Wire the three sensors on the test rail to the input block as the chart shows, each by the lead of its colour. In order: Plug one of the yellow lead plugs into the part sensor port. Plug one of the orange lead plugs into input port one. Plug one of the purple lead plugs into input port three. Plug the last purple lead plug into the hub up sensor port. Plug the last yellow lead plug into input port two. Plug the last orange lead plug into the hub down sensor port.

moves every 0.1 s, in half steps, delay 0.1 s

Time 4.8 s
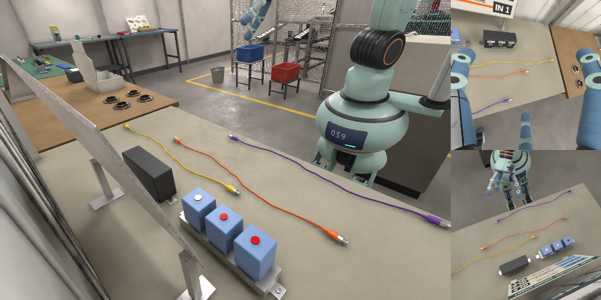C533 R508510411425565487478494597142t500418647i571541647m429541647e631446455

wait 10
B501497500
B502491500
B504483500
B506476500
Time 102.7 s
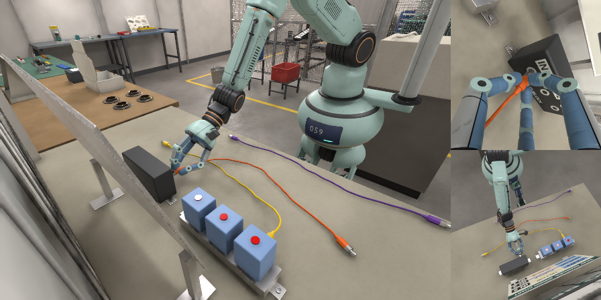C533 R466597373443556440418459540013t500485646i511506644m486509646e543488430

R500502500488500513500t500504498i498499499m504497498
R501504502484500515500m505496498
R501502502482500515500
R501502502483500517500
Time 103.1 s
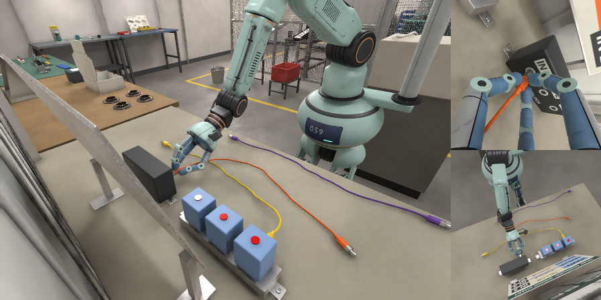C533 R467597373438543435422455544011t500486645i509505644m487509646e540492429

R500502500486500514500
R498502501490500508500
hold
R499500498
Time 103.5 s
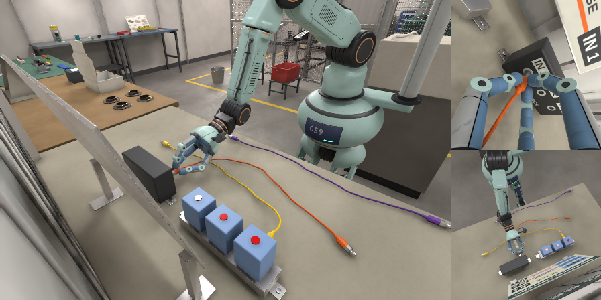C533 R466597373435534432425454548011t500486645i509505643m487509646e538495429

R499500496
Rt500504499i498499500m505496498
Rt500506498i497498499m507495497
Rt500507497i496498498m508494496
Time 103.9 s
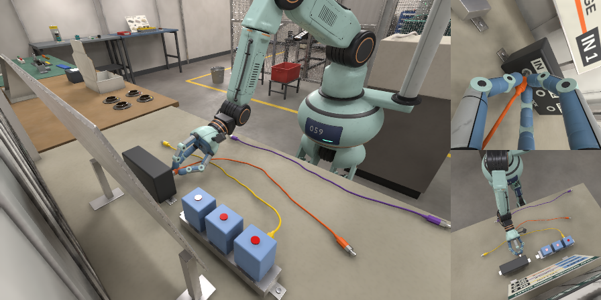C533 R466597373435534432425454548009t500486645i508504643m488509646e538496429

Rt500507497i495497497m509493495
Rt500508496i495497497m510491494
Rt500509496i495497497m511490493
Ri496498498
hold
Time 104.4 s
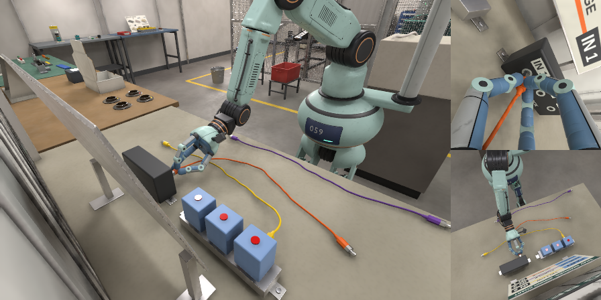C533 R466597373435534432425454548006t500488645i504502641m488510646e538496429

hold
R497502497
hold
R496500495
Rm510489493
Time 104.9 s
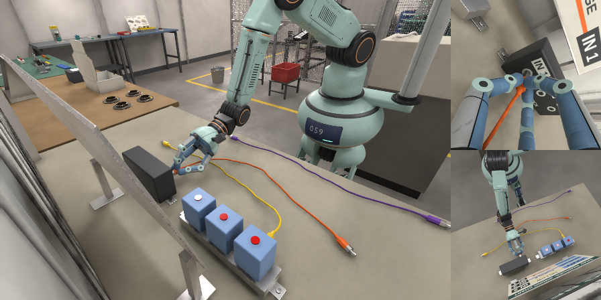C533 R466598372435534432425454547006t500488645i504502641m488510646e538496429

R493500494
R493500494
hold
hold
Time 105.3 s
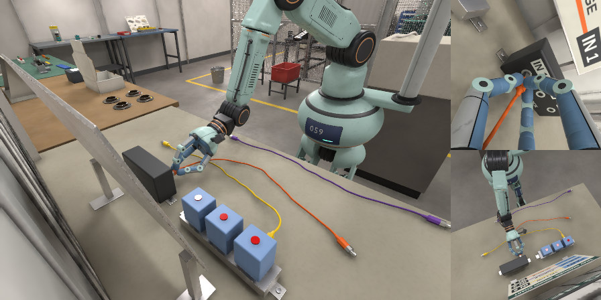C533 R466597372435534432425454547005t500487645i504502641m488510646e538496428

Rt500504498i499499499m505494497
R499502498t500501500i499500500m501500500
R498504501t500498500i502501500m498501500
R498508501t500497500i503502500m498501500
R497510503
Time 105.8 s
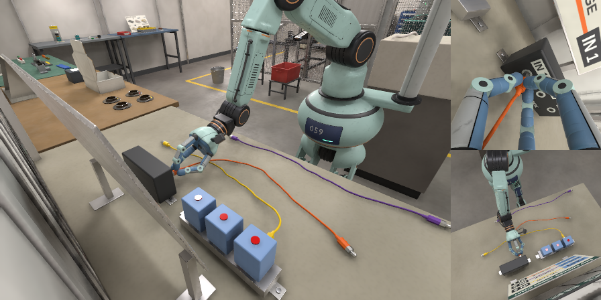C533 R466598372435534432425454548008t500486645i504502641m487511646e537496428

R498512505
hold
R500504500i499500500m500499500
Rt500503501i508505505m502496501
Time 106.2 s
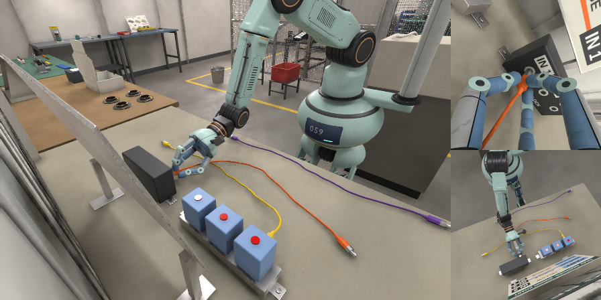C533 R465599373435534432425454548013t500484645i508504642m486511646e537498428

hold
Rt500501501m503496500
Rt500504498i496498498m506496496
Rt500515492i481490489m518489488
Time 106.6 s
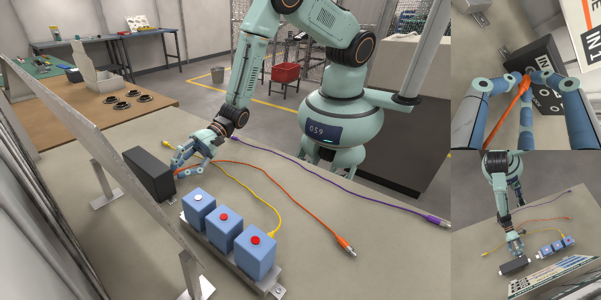C533 R465600373435534432425454548015t500485647i515508646m488508647e536498428

Rt500523486i472484480m527484479
Ri476487483m525484481
Rt500518489i480488486m521486484
R501502502t500520487i477486483m524484481
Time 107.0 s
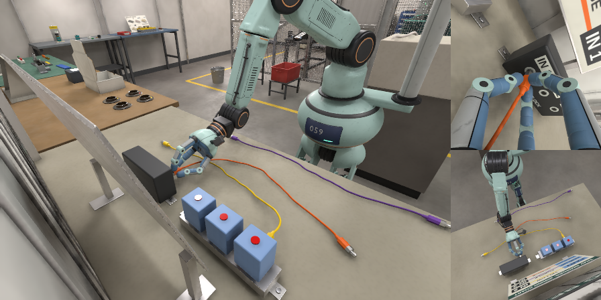C533 R465600373435534432425454548009t500487645i511506644m490508645e536498428

Rt500523485i474485479m526482477
Rt500525483i471483476m529480474
hold
R501502497501508502500
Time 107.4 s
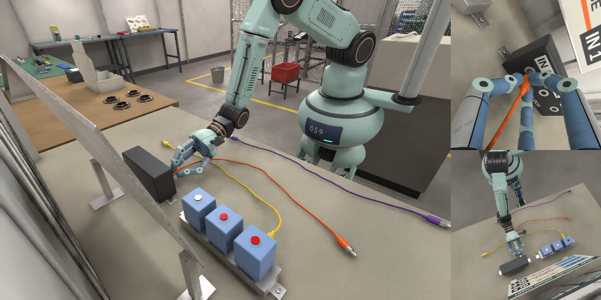C533 R465600373435534432425454548009t500488645i511506644m491508645e536498428

R502504495499514503500
R499502492500510500500
R494502490500504500500
R489502487
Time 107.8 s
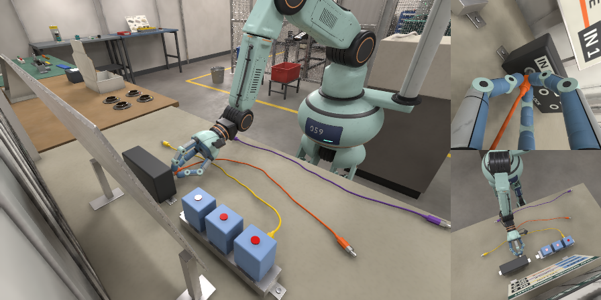C533 R465600372430532436429453553009t500488645i511506644m491508645e538498426

R486500486
R485500484m528479475
R485500482
hold
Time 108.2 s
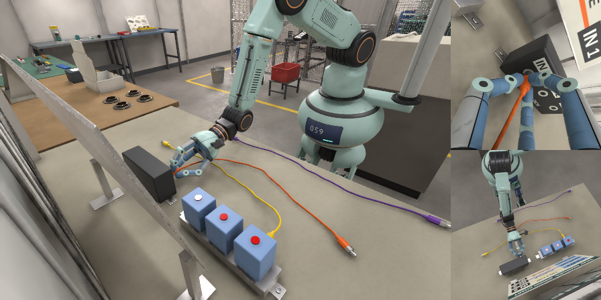C533 R464599371430532436429453553009t500488645i511506644m491508645e538499425

R489500489m530481474
R493502494
R499502498
R503502501
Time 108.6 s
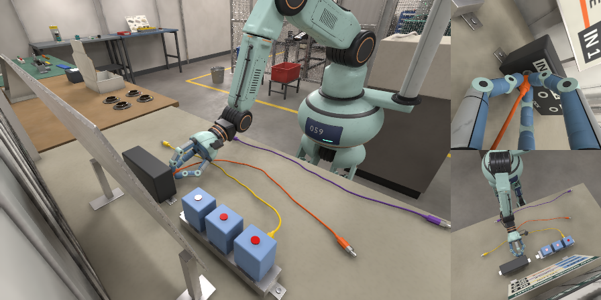C533 R464600371430532436429453553009t500488645i511506644m491508645e538499425

R503502503
R503502503i470483475m529480474
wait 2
R500500500500500500500
hold
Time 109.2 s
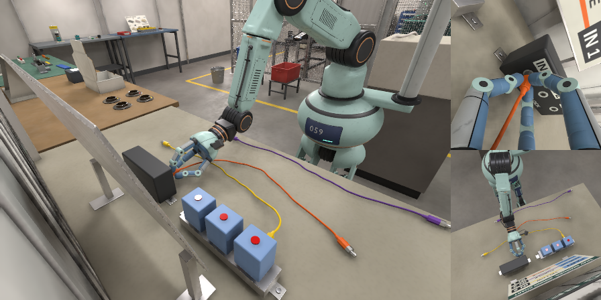C533 R464600371430532436430453553009t500488645i511506644m491508645e538499425

hold
hold
R500500500
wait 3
Rt500518490i477488484m521485484
Rt500505497i493496496m507495496
Rt500499500i501501500m499500500
Rt500497500i503502500m497502500
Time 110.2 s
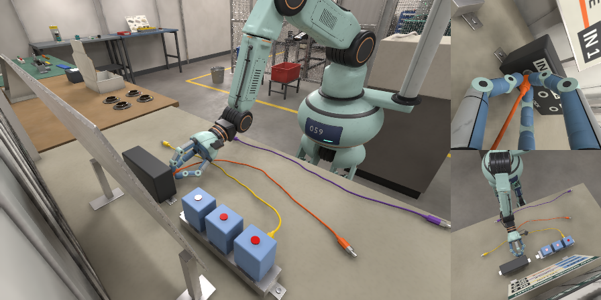C533 R464600371430532436430453553012t500486645i513507645m489509645e538499425

hold
hold
R501500502t500499500
R507496506505500496500t500498501i501501501m497500501
R513488512509502490500t500497501i502502502m496500501
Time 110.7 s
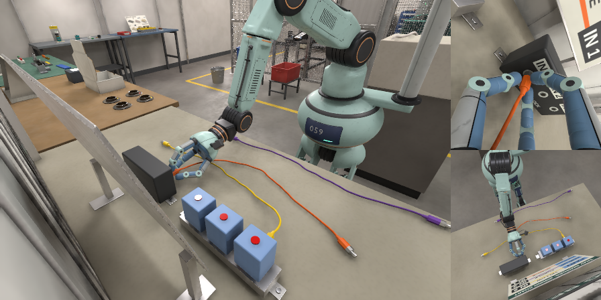C533 R465600371430533436429453553016t500484645i514508644m488510645e538497426

R523478521513508484500t500497501i503502502m496500501
R530470527515516479500t500497501
R536466533518526476500m498500501
R540464536521532472500
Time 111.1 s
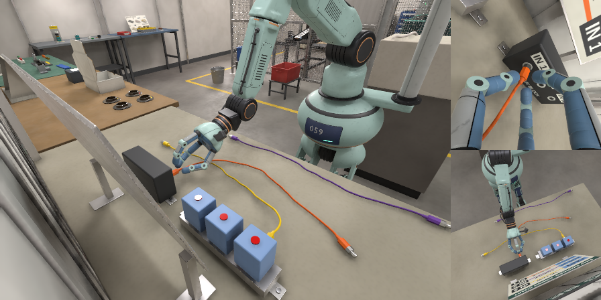C533 R471594378430550449429457556023t500480646i517510646m483510646e547484428

R542464537518538469500
R540468538516540468500
R540474538513540472500
R539482534508538477500
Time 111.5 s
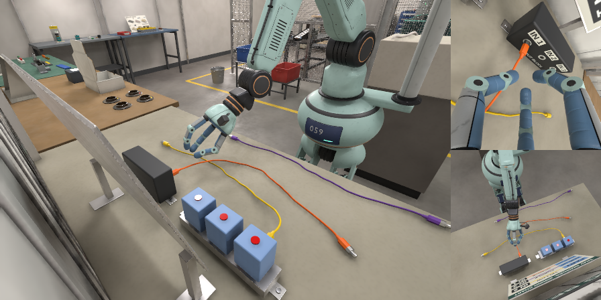C533 R479588386432567472436463568024t500480647i517510646m483510647e561471430

R542488535505538479500
R550492545503546480500
R558498555502552482500
R564506559503554486500
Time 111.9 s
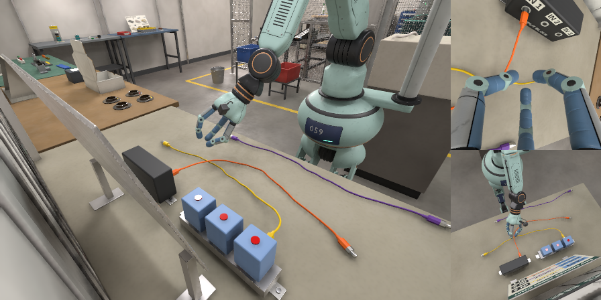C533 R490585397438578498459470586024t500480647i517510646m483510647e568465431

R564514559503556490500
R561522558503554501500
R557530553505550513500
R554538552511548524500
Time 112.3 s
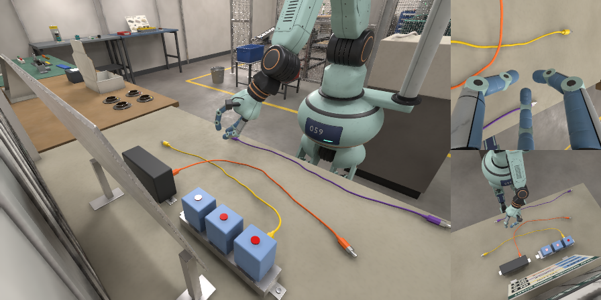C533 R502589409442579519490470595024t500480647i517510646m483510647e571465428

R550542547517544528500
R546540540519538527500
R539536534518534523500
R528528528514526518500
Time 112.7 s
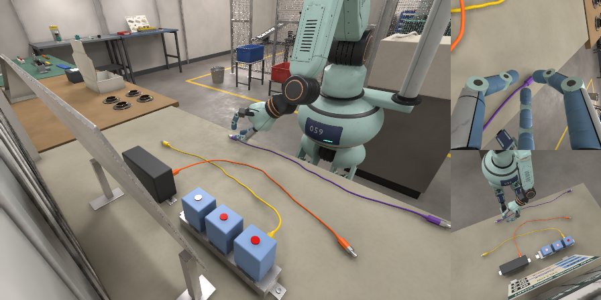C533 R512597419438563546525461589024t500480647i517510646m483510647e568477414

R517518517511516511500
hold
hold
R496502506
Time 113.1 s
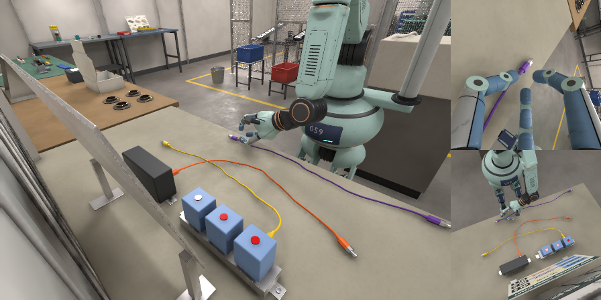C533 R515600423438556555537458583024t500480647i517510646m483510647e567481410

R490506513
R482512520
R475516525
R473518525
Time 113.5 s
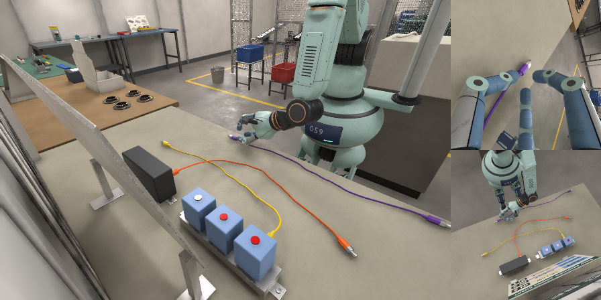C533 R512602427439556556537458583024t500480647i517510646m483510647e563483411

R477518524
R483520517
R489520511
R493514505
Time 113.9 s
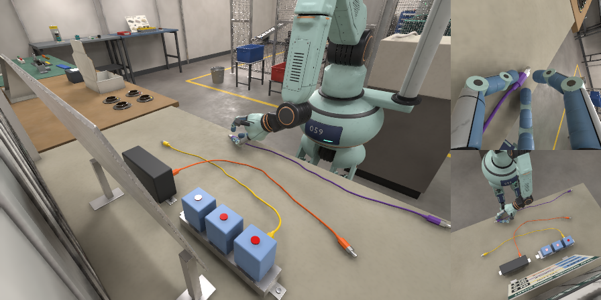C533 R508606430439556556537458583024t500480646i517510646m483510647e559486411

R497512503t500504501i496498500m504497500
R500512504
Rt500499501i498499500m500498500
R499510503t500498500i497498498m501495498
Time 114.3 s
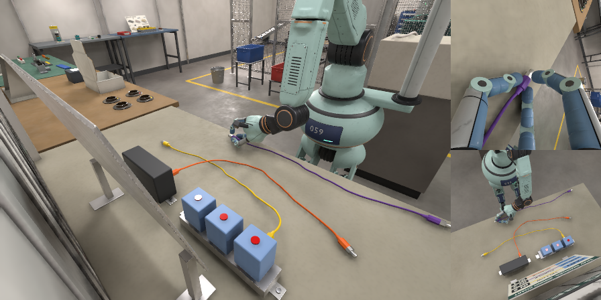C533 R507607430438556555537459583015t500487645i514508646m487511647e559487411

Rt500499499i495497497m504493496
hold
Rt500500501
R501504502i498499499
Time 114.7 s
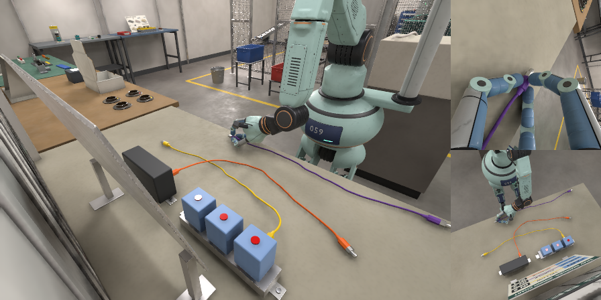C533 R507607431438556555537459583011t500487643i510506644m488511645e558487411

R501498502
R501488504
R501480502
R500474500i502501501m502496499
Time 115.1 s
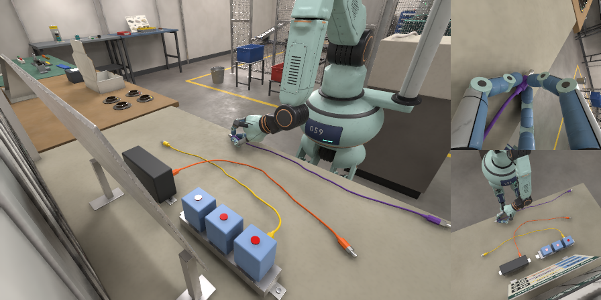C533 R507605431438556555537458583011t500485646i509505643m488509645e559485412

R500472500t500502499m500497500
R500476500
R500482500
R500492500m502497499
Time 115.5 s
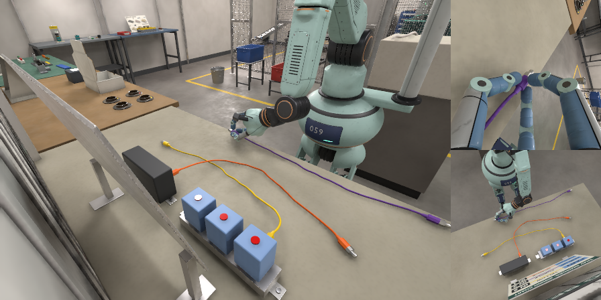C533 R507600431438556555537458583013t500485646i510506644m487509646e561481415

hold
hold
hold
hold
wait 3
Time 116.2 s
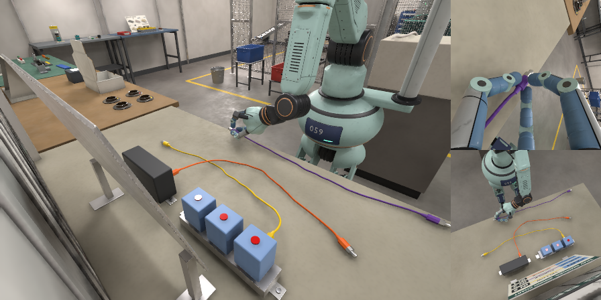C533 R507599431439556555537458583013t500485646i510506644m486509646e562480415

hold
R494494496500494500500
R483488489500486500500t500503499m503498499
R470480484500474500500
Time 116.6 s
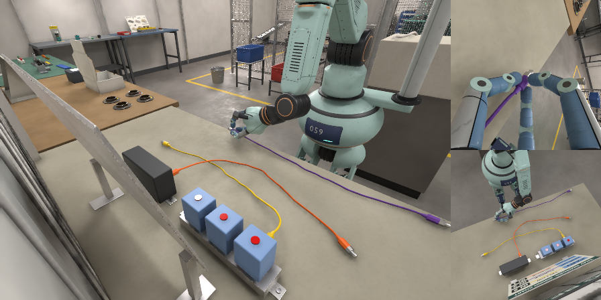C533 R506598430437556553534458584013t500485646i510506644m486509646e562479416

R460474479500464500500
R449472475499454503500
R444474472499450503500
R439478470500448500500
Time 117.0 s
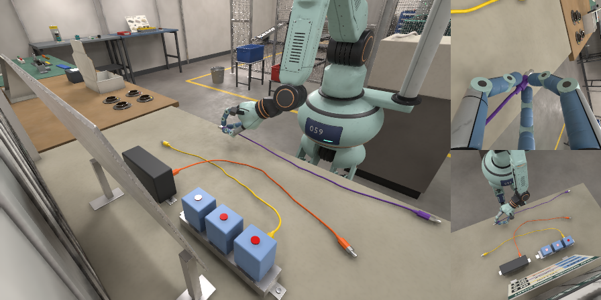C533 R496593425424556533509459591013t500485646i510506644m487510646e562474422

R438486468500448500500
R438492468501448502500i499500500m503497498
R438496468501448502500t500503498m504496498
R436498467498448501500t500504498i499499500
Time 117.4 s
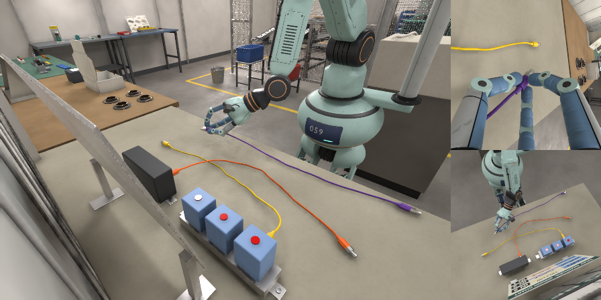C533 R483590417417555503475458587013t500485646i510506644m487509646e557473430

R436500467498446501500
R436502467500446500500
R434504468500446500500
R435508470498448501500
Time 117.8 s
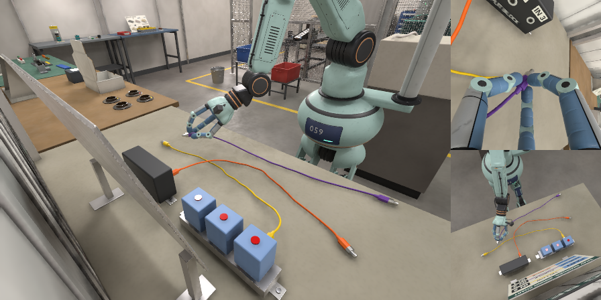C533 R467591407423555468441458569012t500486645i510505644m487510646e549476438

R434512468498448501500
R441516469499452498500
R445520470499458498500
R456518474500468500500
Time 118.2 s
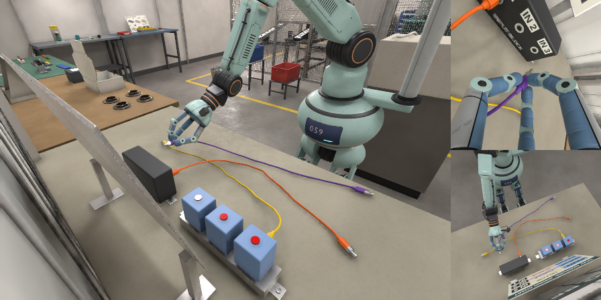C533 R456593400437555446423458547011t500486645i510505644m487510646e538485444

R466516479500476500500
R478512483500484500500
R487508490498492501500t500502499i500501500m503497499
R496504495i501501500m502497499
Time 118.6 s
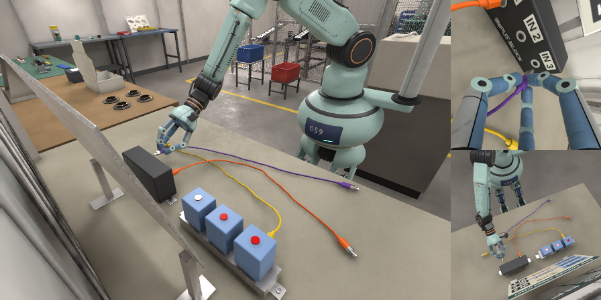C533 R450596396446556437416458535012t500486645i510505644m487510646e534491445

R497502499
hold
R500500500
hold
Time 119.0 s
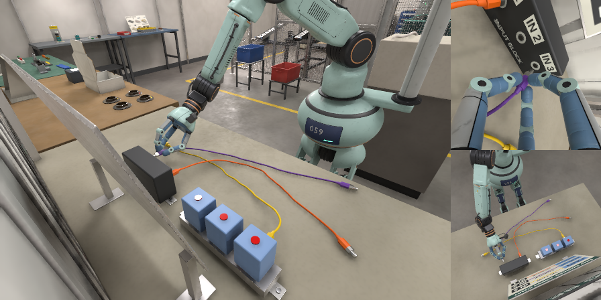C533 R450597395446555436416458534013t500486645i510506644m487510647e533492445

R499500496501502497500
R495502493503506497500
R491502488505508496500
R488502485505508496500
R490500487503506497500
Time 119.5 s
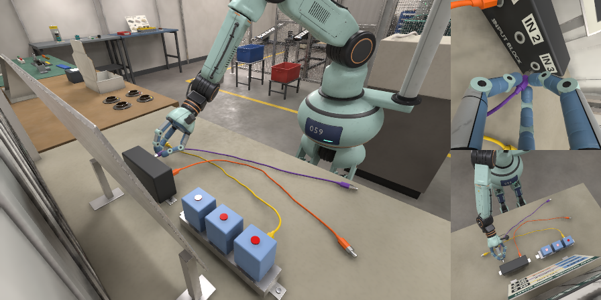C533 R448597393445558440417459537013t500486645i510506644m487510647e534492442

R492500490502504499500
R493500494
R496500495
hold
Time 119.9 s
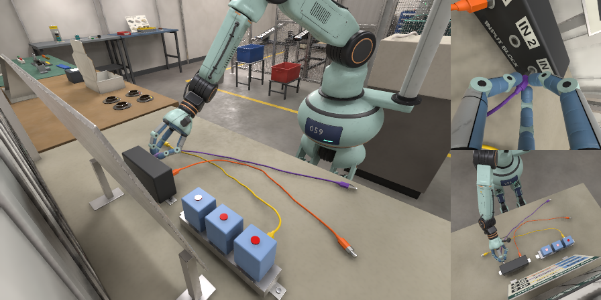C533 R446597392444559442417459539013t500486645i510506644m487510647e534492441

R499500498
hold
hold
hold
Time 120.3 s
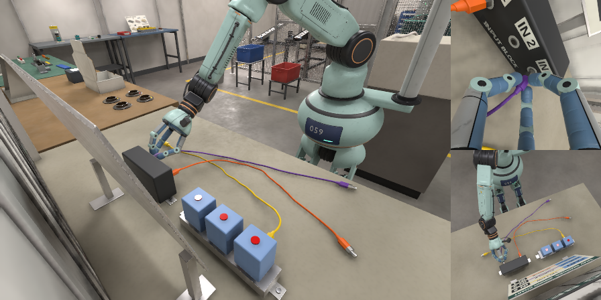C533 R446597392444559442417459539013t500485645i510506644m487509647e534492441

R500502500493500505500m504498498
R500502500485500512500t500504498i498499499m506497497
R501504502481500518500m506496497
R501504502480500521500
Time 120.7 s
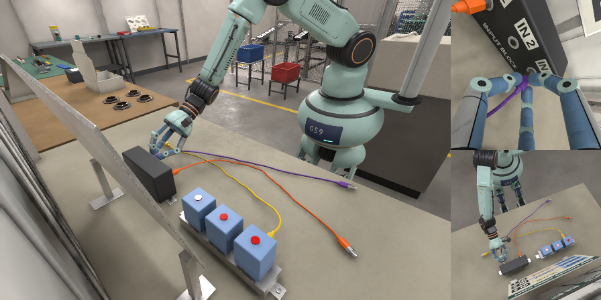C533 R447597392440550437420457542011t500486645i509506644m488510646e532495442

R499504503482500520500t500505498i498499499m505495497
R499502503483500517500
Rt500504499i499499500m504495498
R499500498497500503500
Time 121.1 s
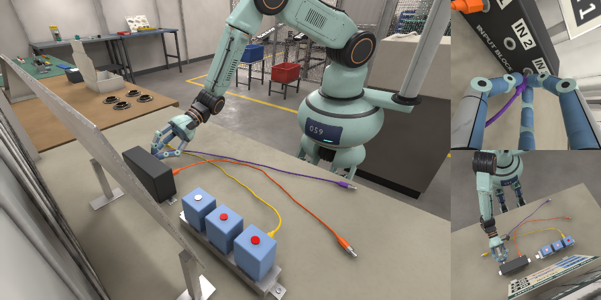C533 R447598392435536433425453547010t500486645i508505643m489510646e529500442

R499500498
hold
hold
hold
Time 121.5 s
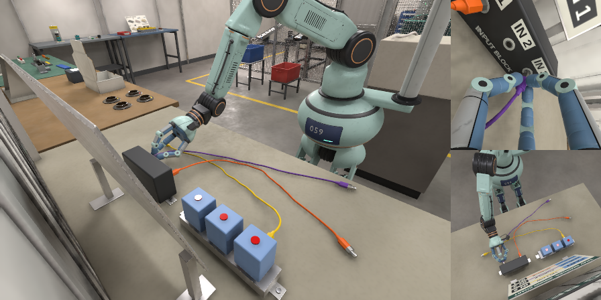C533 R446598392435535432426453547009t500486645i508504643m488510646e529500442

R497500497t500506497i497499499m506493496
Rt500508496i496498497m508492495
Rt500509496i495497497m509491494
Rt500509496i495497497m510490494
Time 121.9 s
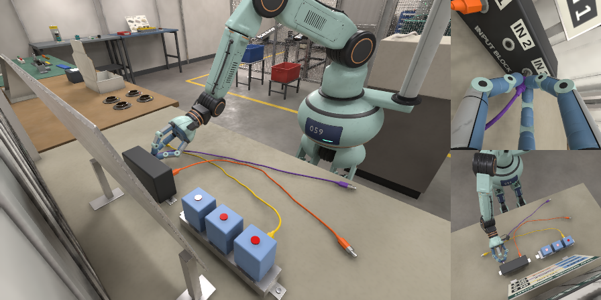C533 R446597392435535432426453547006t500487645i504503641m489510646e529500442

Rt500509495m511490493
hold
Rm511489493
hold
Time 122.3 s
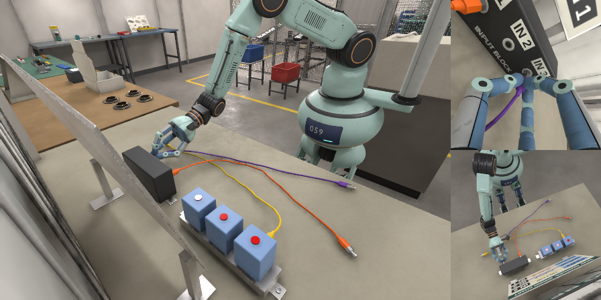C533 R446597392435535432426453547005t500487645i504502641m489510646e529500442

hold
R499500496
R497500497
R496500495
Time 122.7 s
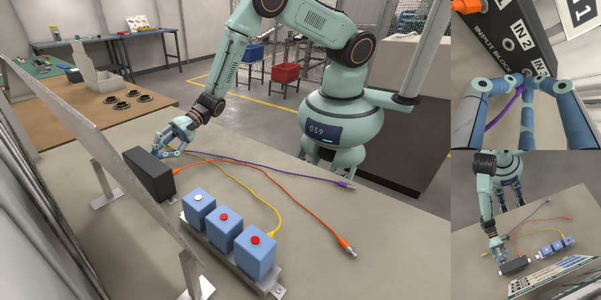C533 R446597391435535432426453547004t500488644i503502641m490509645e529500442

R496502495t500508497m511490493
R497502497
Rt500494503i508505506m496503503
Rt500499503i505503506m499501503
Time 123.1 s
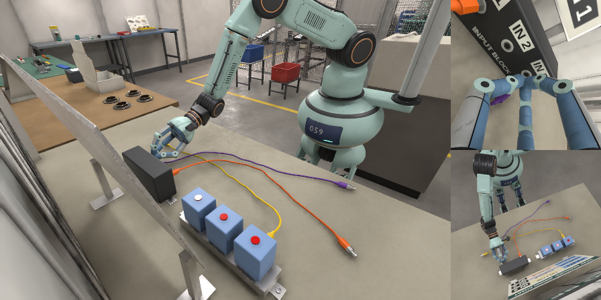C533 R445598391435535432426453547000t500490644i505502642m492504644e529501442

Ri503502505m500501503
Rt500503501i498499501m503499501
Rt500505500i496498500m504498500
R501500502t500490500i509506500m491505500
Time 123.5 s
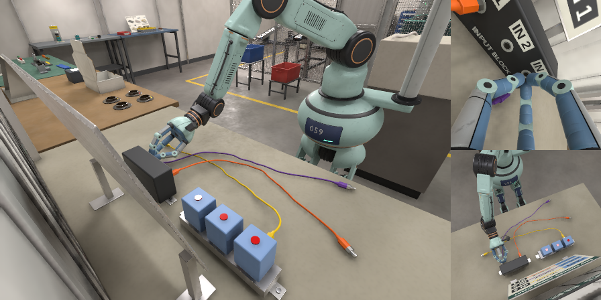C533 R445598391435535432426453547002t500491647i507504647m493504647e529501442

R504498505503500497500
R510494509506500493500
R517490515508500493500m495503500
R521486520511500489500i502501500
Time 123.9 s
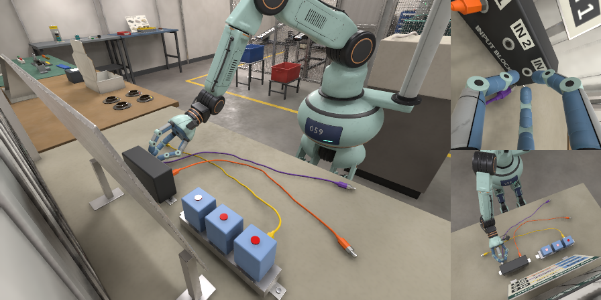C533 R447597393436540434424454546023t500480647i517510647m483510647e531497443

R522486524512500487500
R522484524514500486500
R521486522515500488500
R517488517511500489500
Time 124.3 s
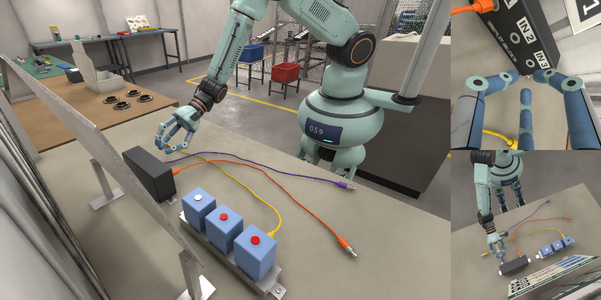C533 R452594398440551438420457542025t500480647i517510647m482510647e536488445

R513492512508500493500
R507496508505500496500
hold
hold
